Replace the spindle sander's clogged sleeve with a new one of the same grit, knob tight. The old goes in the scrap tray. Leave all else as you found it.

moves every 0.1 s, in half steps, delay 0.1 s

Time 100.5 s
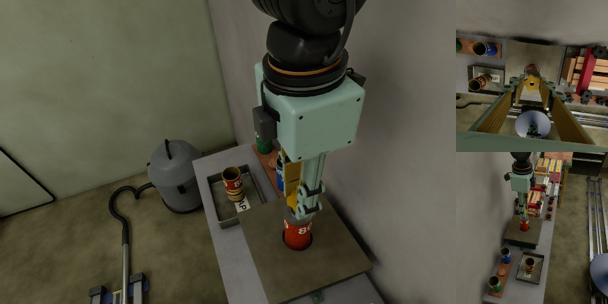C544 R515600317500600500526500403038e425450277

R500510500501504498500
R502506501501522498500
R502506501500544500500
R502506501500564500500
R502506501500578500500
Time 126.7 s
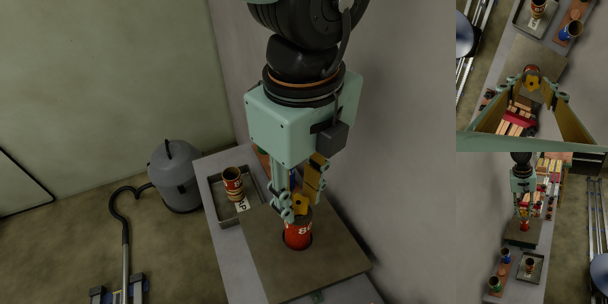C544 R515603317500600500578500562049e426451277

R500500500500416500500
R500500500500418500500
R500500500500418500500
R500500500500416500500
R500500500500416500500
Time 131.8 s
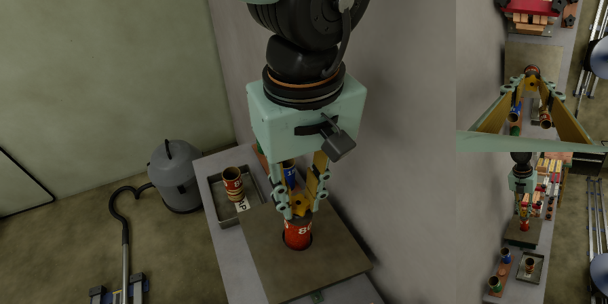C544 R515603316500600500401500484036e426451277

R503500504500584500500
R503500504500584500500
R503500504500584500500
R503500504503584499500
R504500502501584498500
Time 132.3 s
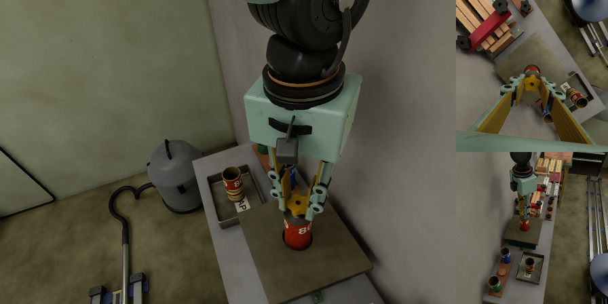C544 R514603316500600499418500557036e426451277

R504500502501584498500
R504500502501584498500
R504500502501584498500
R504500502501584498500
R504500502501584498500
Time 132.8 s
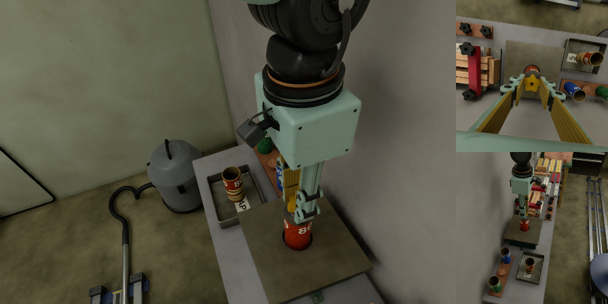C544 R514603317500600500480500598036e426451277

R504500500501582498500
R504500500500582500500
R504500500500584500500
R504500500501584498500
R504500500501584498500
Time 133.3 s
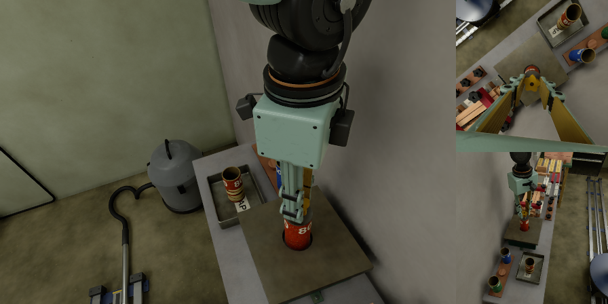C544 R514603317499600500553500585036e427451277

R503500499500584500500
R503500499498584499500
R503500499498584499500
R504500497500584500500
R504500497500584500500
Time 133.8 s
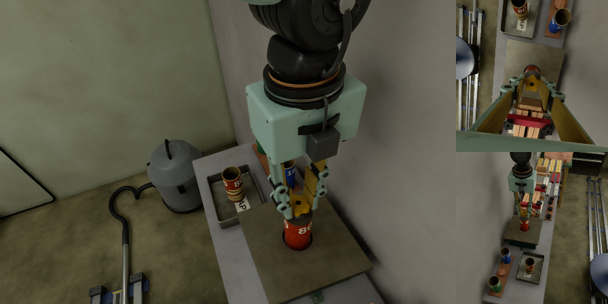C544 R514603317500600500597500524037e427451277

R501500498500582500500
R501500498500582500500
R501500498500584500500
R501500498500584500500
R501500498500576500500
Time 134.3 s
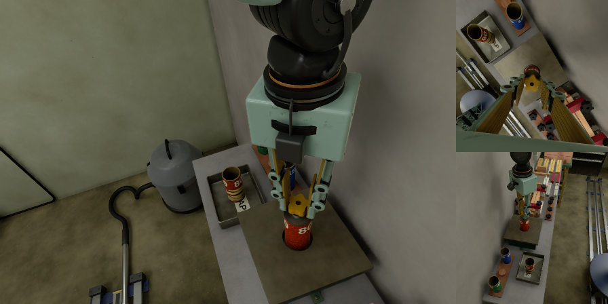C544 R515604317500600500587500450036e427451277

R501500498500562500500
R501500498500540500500
hold
hold
R500500500500500500512
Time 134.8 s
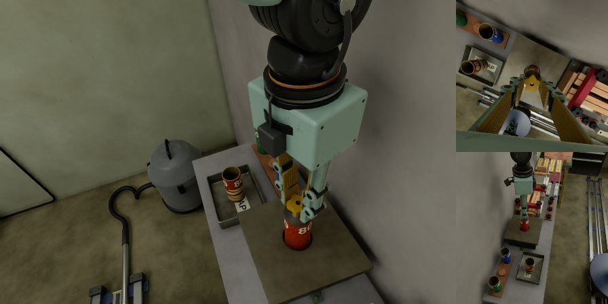C544 R515604317500600500555500416036e426451277

hold
hold
hold
hold
hold
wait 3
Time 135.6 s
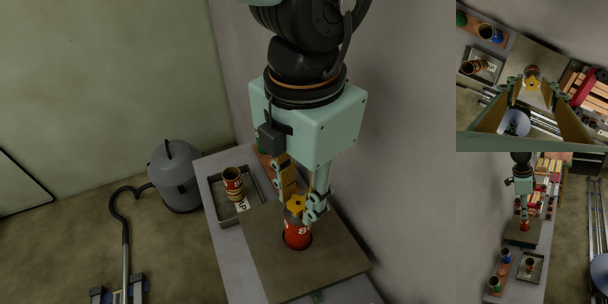C544 R515604317500600500555500416049e426451277

R500500500500484500500
R500500500500464500500
R500500500500442500500
R500500500500426500500
R500500500500416500500
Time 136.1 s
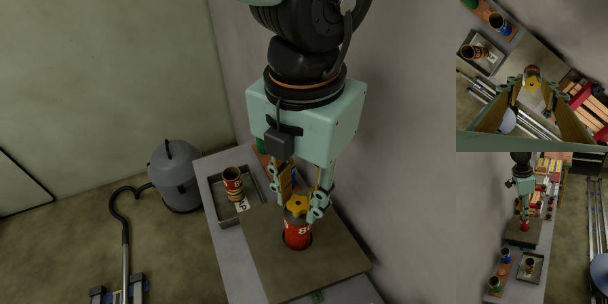C544 R515604317500600500578500437049e427451277

R500500500500416500500
R500500500500416500500
R500500500500416500500
R500500500500414500500
R500500500500414500500
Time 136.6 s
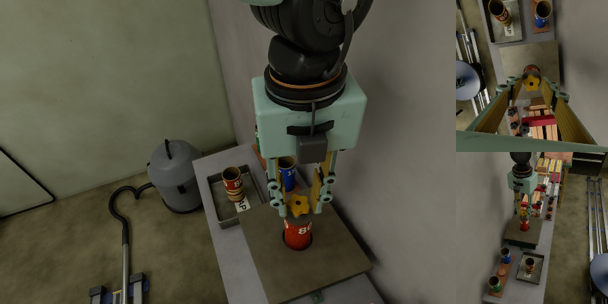C544 R515604317500600500600500509049e427451277

R498500499500416500500
R498500499500416500500
R500500500500416500500
R502500501500416500500
R500500500500416500500
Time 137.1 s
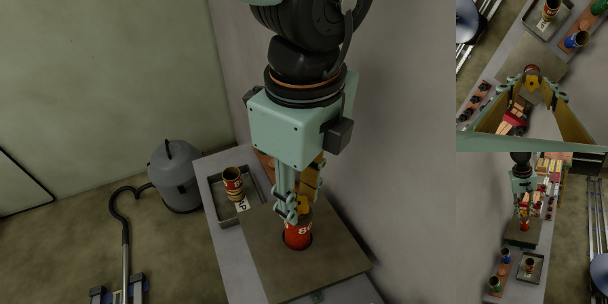C544 R515604317500600500565500576049e427451277

R500500500500416500500
R500500500500416500500
R500500500500416500500
R498500499500416500500
R500500500500416500500
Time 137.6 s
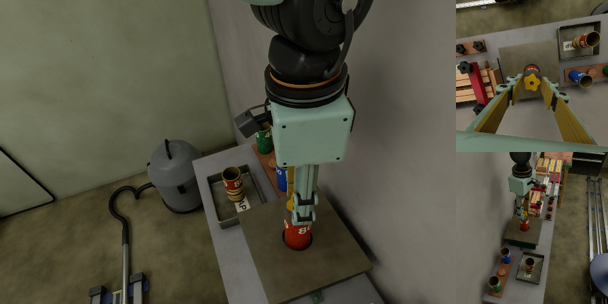C544 R515604317500600500493500600049e427452277

R500500500500414500500
R500500500500414500500
R500500500500416500500
R500500500500416500500
R500500500500416500500
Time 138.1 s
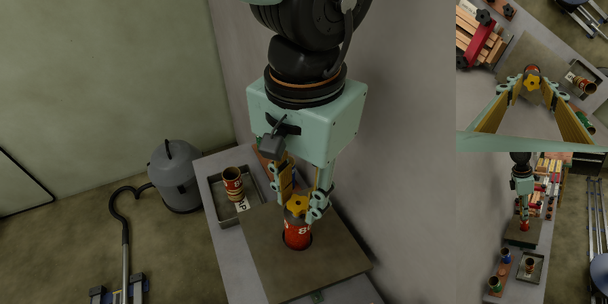C544 R515604317500600500425500567049e427452277

R500500500500416500500
R500500500500416500500
R500500500500416500500
R500500500500416500500
R500500500500416500500
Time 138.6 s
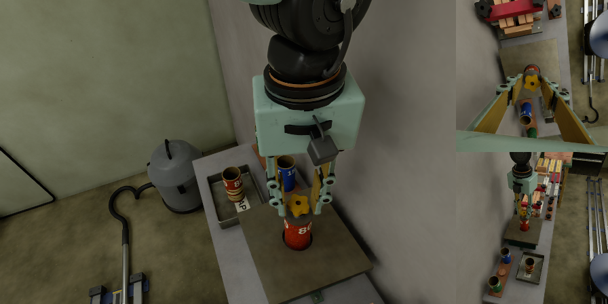C544 R515604317500600500400500496049e427452277

R500500500500414500500
R500498500500416500500
R500500500500424500500
R500500500500438500500
R500500500500462500500
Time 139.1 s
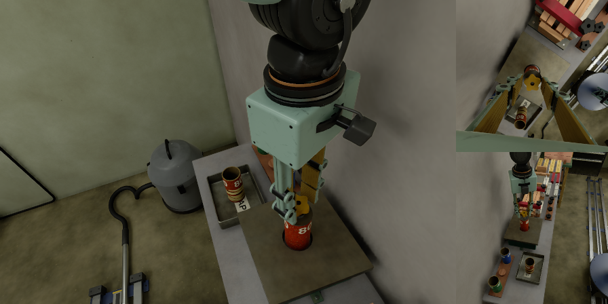C544 R515604317500600500429500430049e427451277

R500500500500484500500
hold
R500500500500500500483
hold
hold
hold
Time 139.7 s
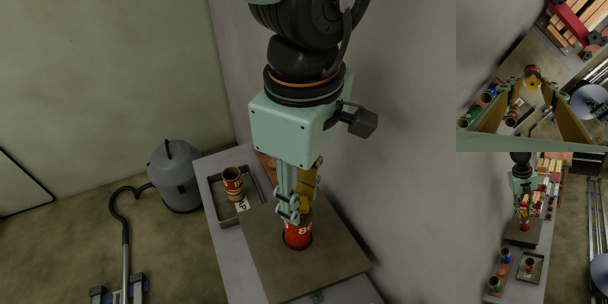C544 R515604317500600500438500422048e426451277

hold
hold
R502500501501502498500
R502500501501516498500
R502500501501536498500
R502500501501558498500
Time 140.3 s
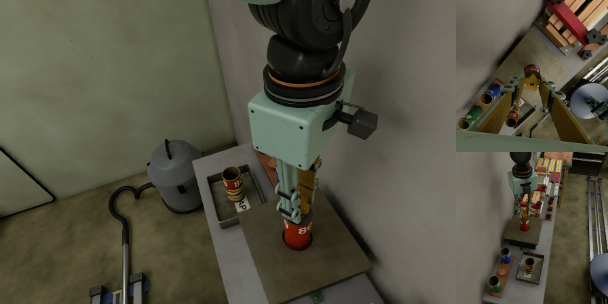C544 R515604317500600499435499424036e427452277

R502500501501576498500
R502500501501584498500
R502500501501586498500
R502500501501586498500
R502500501501586498500
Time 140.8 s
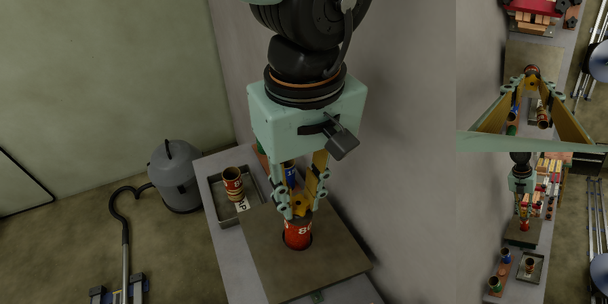C544 R515604317499600500402499479036e427452277

R502500501501586498500
R502500501501586498500
R502500501501586498500
R502500501499586497500
R502500501499586497500
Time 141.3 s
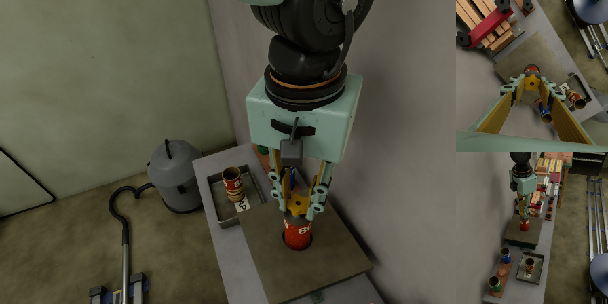C544 R514604317499600500416499554036e427452277

R502500501498586499500
R502500501500586500500
R502500501499586497500
R502500501499586497500
R502500501500586500500
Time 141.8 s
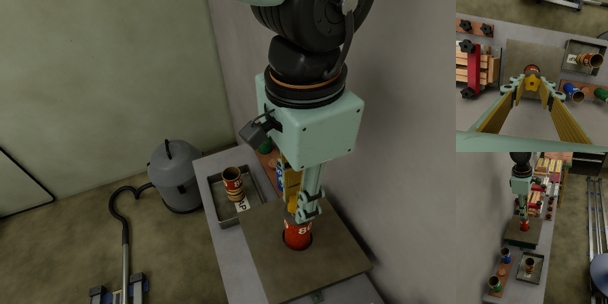C544 R514604317499600500477500597036e427452277

R502500501500586500500
R502500501500586500500
R502500501500586500500
R502500501500586500500
R502500501500586500500
